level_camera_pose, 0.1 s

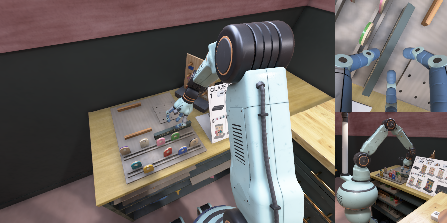R 37 612 465, -37 91 -17, -41 0 91, 44, tips 0 -30 147, 26 15 147, -26 15 147. Base. Camera 697, 0 75 66, 100 0 0
R509653366463591483459500591044t500500500i500500500m500500500 B500500500

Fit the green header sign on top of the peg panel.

R509655367463591483459500591044
